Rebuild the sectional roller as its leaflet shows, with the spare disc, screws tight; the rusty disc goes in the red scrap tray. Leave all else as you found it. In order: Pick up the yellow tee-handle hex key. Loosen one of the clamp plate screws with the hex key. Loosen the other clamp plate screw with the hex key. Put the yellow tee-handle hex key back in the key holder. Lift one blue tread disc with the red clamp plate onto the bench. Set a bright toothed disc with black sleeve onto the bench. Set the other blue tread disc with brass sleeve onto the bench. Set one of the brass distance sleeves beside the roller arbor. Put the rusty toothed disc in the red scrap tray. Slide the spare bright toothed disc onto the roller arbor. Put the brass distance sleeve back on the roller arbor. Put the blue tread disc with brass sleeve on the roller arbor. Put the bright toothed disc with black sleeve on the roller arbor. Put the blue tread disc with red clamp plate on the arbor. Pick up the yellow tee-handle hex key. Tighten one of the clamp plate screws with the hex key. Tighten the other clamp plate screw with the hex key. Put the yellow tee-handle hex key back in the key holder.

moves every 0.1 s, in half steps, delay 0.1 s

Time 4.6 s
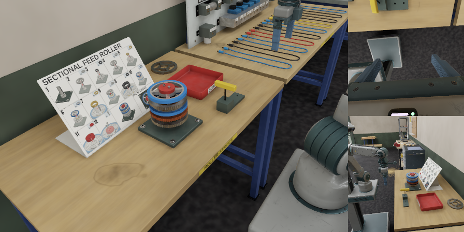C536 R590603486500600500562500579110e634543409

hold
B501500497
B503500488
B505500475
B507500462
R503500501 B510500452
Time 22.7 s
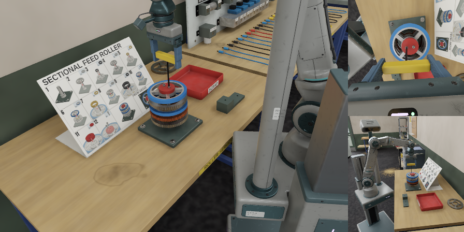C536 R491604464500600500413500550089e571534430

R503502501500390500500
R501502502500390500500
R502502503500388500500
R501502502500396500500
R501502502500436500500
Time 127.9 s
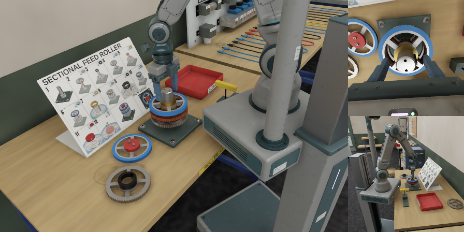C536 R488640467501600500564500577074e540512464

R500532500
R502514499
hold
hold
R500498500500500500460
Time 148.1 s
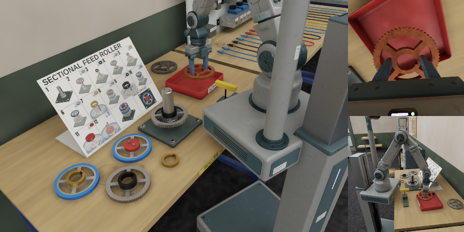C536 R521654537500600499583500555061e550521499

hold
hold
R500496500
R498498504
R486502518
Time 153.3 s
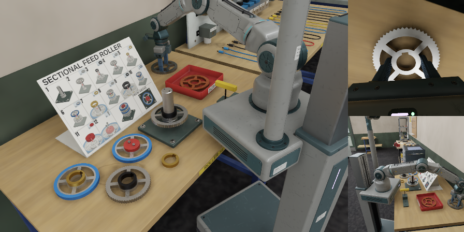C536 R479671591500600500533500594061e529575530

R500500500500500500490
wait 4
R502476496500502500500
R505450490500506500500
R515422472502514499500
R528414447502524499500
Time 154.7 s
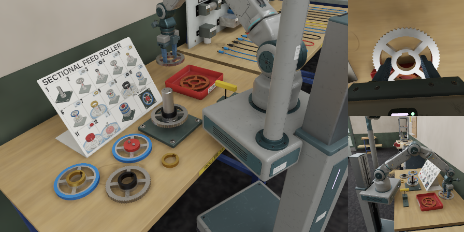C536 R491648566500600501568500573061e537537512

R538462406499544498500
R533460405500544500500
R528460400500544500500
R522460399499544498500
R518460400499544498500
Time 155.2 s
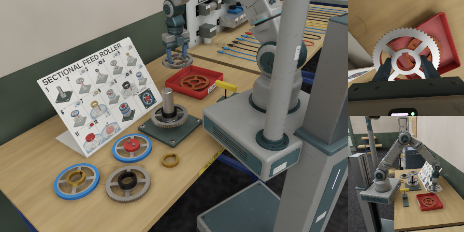C536 R499639539500600500592500539061e542520492

R513460400500544500500
R508460399500544500500
R501460398499544498500
R493460398499544498500
R489460399500544500500
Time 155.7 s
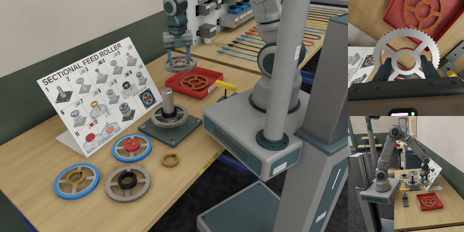C536 R500629512500600500600500497061e549510471

R486462398500542500500
R481462401498542501500
R477464402498542501500
R472466402500542500500
R471474400499542498500
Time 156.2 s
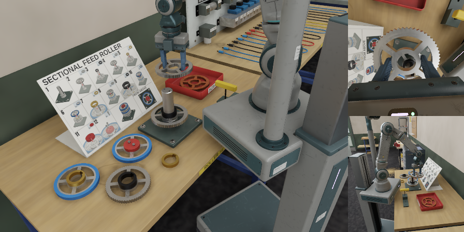C536 R493620482500600500589500454061e557506459

R471492407500540500500
R476514419500534500500
R485534448500522500500
R492540476500510500500
R499526494
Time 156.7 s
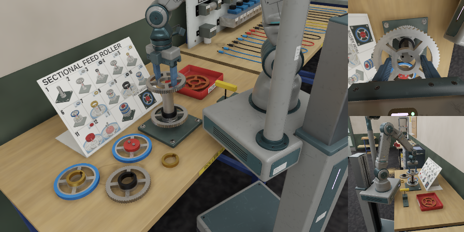C536 R488627467501600500577500436061e551507456

hold
hold
hold
R503504501
R504514500
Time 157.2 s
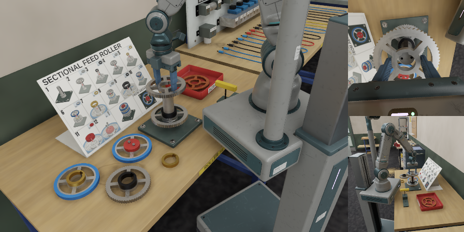C536 R488628467500600500577500436061e550508456

R503520501
R500522500
R503528501
R502536499
R500544500
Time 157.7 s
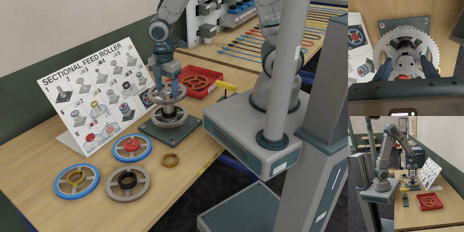C536 R488637467500600500577500436061e543510457

R500550500
R503550501
R503546501
R502534499
R500520500
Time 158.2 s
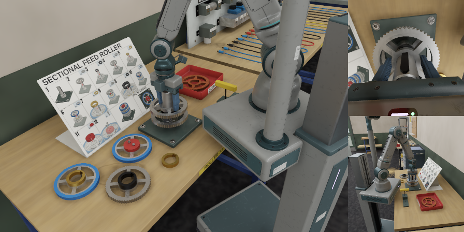C536 R488651467500600500577500436061e532516459

R500506500
hold
hold
R501502502500500500513
hold
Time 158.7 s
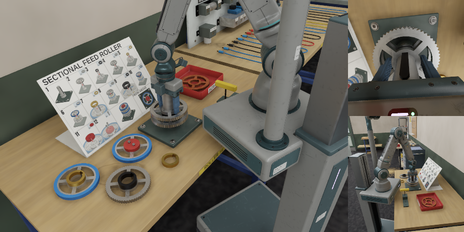C536 R488652467499600500577501436067e531516459

hold
hold
R502498499
R500476500
R500450500
R501420502
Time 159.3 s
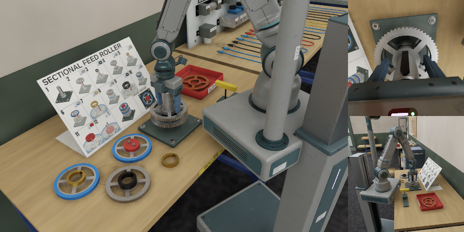C536 R488646467500600500577500436074e535514458

R502402499
R501396490499492498500
R500406477499478498500
R499456449500450500500
R501510422500426500500
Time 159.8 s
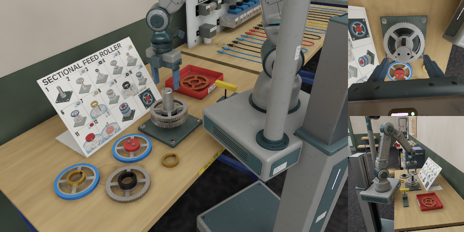C536 R488624459499600500591501458074e553506454

R501550415499418498500
R502568419499420498500
R502576423500424500500
R502576423498428501500
R502576423498428501500
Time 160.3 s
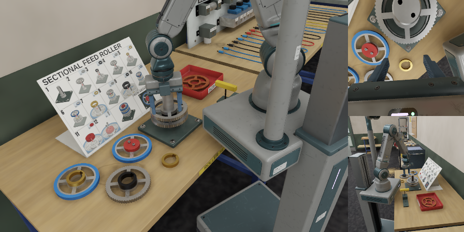C536 R488641439500600500597500523074e538512451

R501578426498428501500
R502580428500432500500
R502578435500438500500
R501568452498454501500
R500554474498474501500
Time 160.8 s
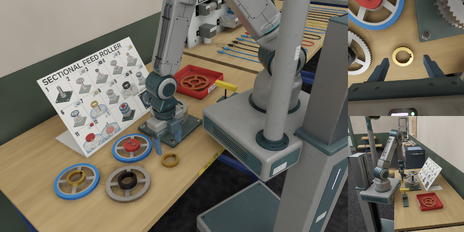C536 R488662421500600500568500574074e519524442

R501530490
R501508497500498500500
Re497500511
hold
hold
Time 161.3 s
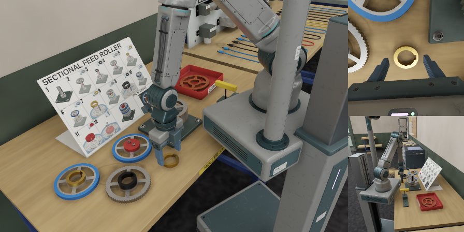C536 R488666420500600500564500577074e516527441

R500516500
R500532500
R498526501
R500510500
hold
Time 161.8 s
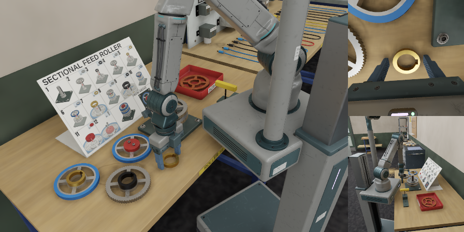C536 R488671420500600500564500577074e513530439

hold
hold
R500500500500500500460
R500500500500500500460
R500500500500500500460
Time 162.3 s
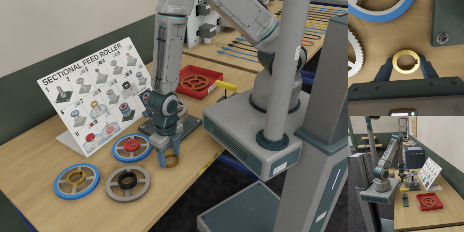C536 R488671420500600500564500577057e513530438

R500500500500500500490
R500500500500500500490
R500500500500500500490
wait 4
R500474500
R499444503
R499418510
R500402519
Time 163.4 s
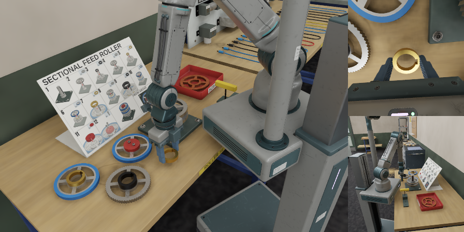C536 R488661421500600500564500577057e520523443

R499396529
R501398539
R500406554
R498416565
R496426578
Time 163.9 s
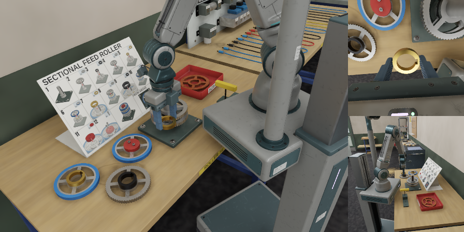C536 R488634433500600500564500577057e542510454

R497436586
R497446594
R497456598500500500500
R497476598
R498498588
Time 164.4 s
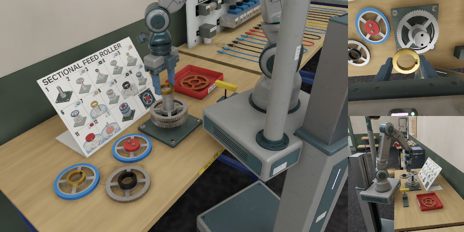C536 R488621458500600500564500577057e555506459

R498526558
R499540529
R501530509
hold
hold
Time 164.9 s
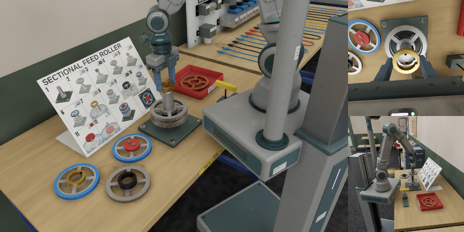C536 R488627467500600500564500577057e551508463

hold
R498510501
R500520500
R500524500
R500524500
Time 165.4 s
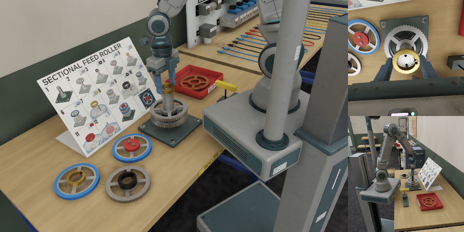C536 R488632467500600500564500577057e548509464

R500528500
R500534500
R500542500
R500548500
R500546500
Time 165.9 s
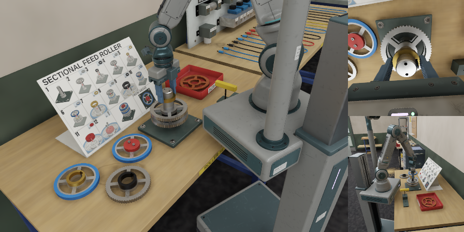C536 R488641467500600500564500577057e540512467

R500542500
R500532500
R500522500
hold
hold
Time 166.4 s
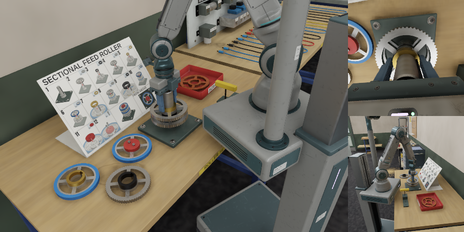C536 R488649467500600500564500577057e534516468

hold
hold
R500502500500500500518
hold
hold
hold
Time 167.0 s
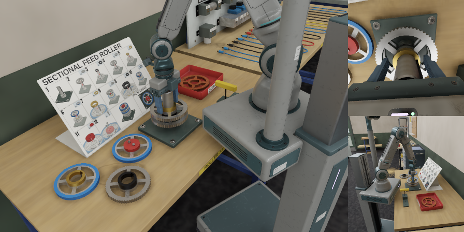C536 R488649467500600500564500577075e534516468

R500494500
R500472500
R500446500
R500418500
R496402498
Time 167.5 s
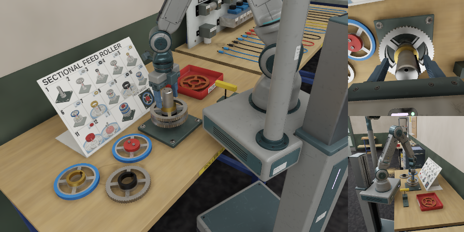C536 R488638467500600500564500577075e543511466

R480406482
R462426465
R440466445
R426504433
R421530429
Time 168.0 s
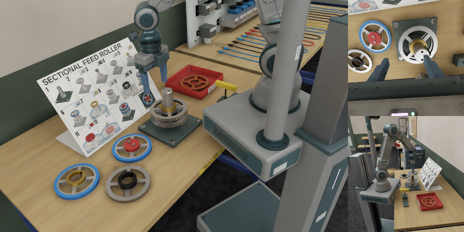C536 R475623456500600500564499577075e544510462

R421538429
R424540430
R425540431
R425540431
R425540431
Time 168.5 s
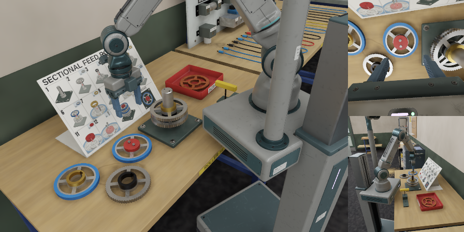C536 R454634437501600500564499577075e521523458

R425540431
R425540431
R425540431
R424540430
R424540430
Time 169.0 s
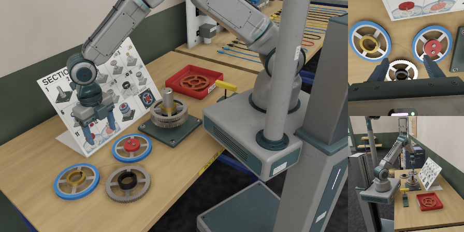C536 R431646417501600500564499577075e502541447

R426544433
R429552438
R437560445
R457560461
R477552479
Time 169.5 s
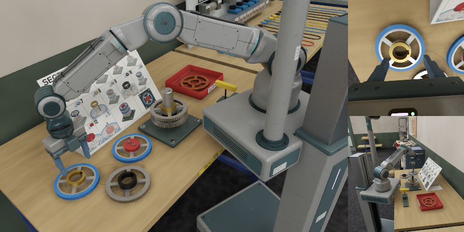C536 R415660403501600501564499577075e490566435

R490530495
R497510499
hold
hold
R501516502
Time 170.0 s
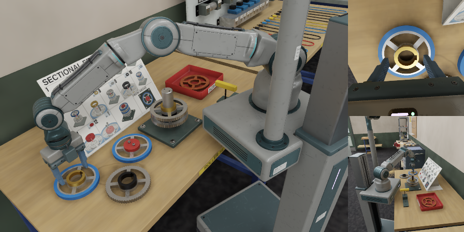C536 R414663403500600500564500577075e489570434

R501532502
R501538502e493524507
R500532500
R501520502
R500508500
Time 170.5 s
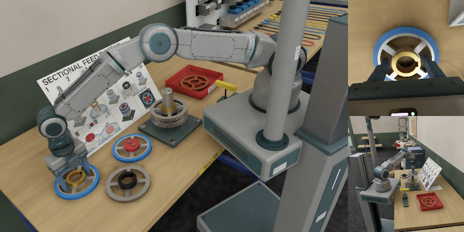C536 R414671403500600500564500577075e487575434

hold
hold
R501500502500500500460
R503500501500500500460
R500500500500500500460
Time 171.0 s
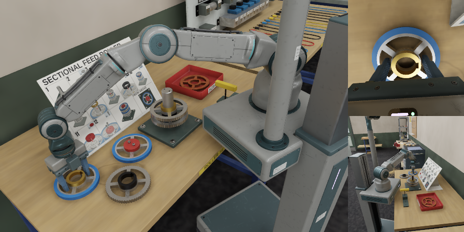C536 R414671403500600500564500577061e487575434

R500498500500500500490
R500498500500500500490
R500498500500500500490
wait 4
R501474502
R503448505
